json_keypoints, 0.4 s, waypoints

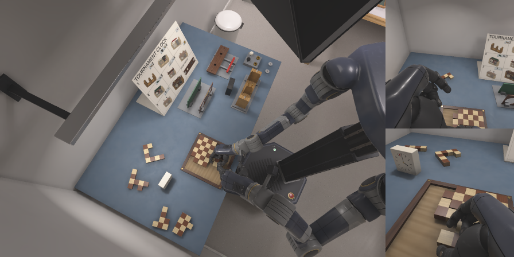R 511 -79 31, 36 42 -83, 77 -64 1, 19, tips 15 23 124, 15 70 126, 7 44 67, -10 40 58, -22 40 53. L 523 1 392, -19 -61 -77, -96 29 0, 39, tips 15 -10 124, 16 -83 125, 6 -44 74, -10 -40 66, -22 -40 59. Base. Camera 710 122 1208, -10 -33 -94, -97 22 2
{"right": {"points": [467.3, -130.2, 130.7, 495.9, -66.7, 31.0, 526.2, -91.8, 31.5], "thumb": [14.7, 22.8, 124.2], "index": [15.1, 70.3, 125.7], "middle": [6.6, 43.9, 66.9], "ring": [-9.8, 40.0, 58.5], "little": [-21.6, 39.5, 52.8]}, "left": {"points": [545.7, 75.1, 483.6, 495.2, 10.0, 391.5, 551.2, -7.2, 391.6], "thumb": [14.8, -9.9, 124.2], "index": [15.5, -83.4, 125.4], "middle": [6.4, -43.5, 74.1], "ring": [-10.1, -40.1, 65.9], "little": [-21.6, -39.5, 59.3]}, "base": [0.0, 0.0, 0.000]}

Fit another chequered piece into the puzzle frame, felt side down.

{"right": {"points": [467.6, -130.3, 156.2, 496.2, -66.8, 56.6, 526.4, -91.8, 57.0], "thumb": [14.8, 22.0, 124.2], "index": [15.1, 70.9, 125.7], "middle": [6.6, 43.1, 72.7], "ring": [-10.0, 40.0, 63.6], "little": [-21.4, 39.3, 57.3]}, "left": {"points": [545.8, 75.0, 483.5, 495.7, 9.9, 391.5, 551.0, -7.1, 391.5], "thumb": [14.9, -9.5, 124.2], "index": [15.5, -83.6, 125.4], "middle": [6.4, -43.4, 73.7], "ring": [-10.2, -40.0, 65.8], "little": [-21.0, -39.7, 58.8]}, "base": [-0.1, -0.2, 0.000]}
